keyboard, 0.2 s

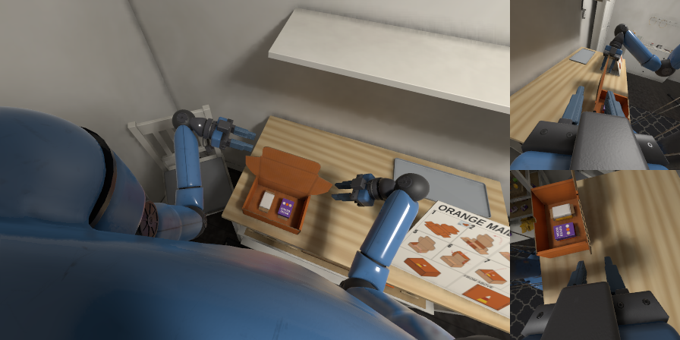R 298 673 290, -53 80 29, 43 -5 90, 36. L -16 551 419, 95 24 -18, -18 -2 -98, 40. Base. Camera 825, 0 87 49, 100 0 0

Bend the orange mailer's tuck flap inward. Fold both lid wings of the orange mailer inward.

R> r19
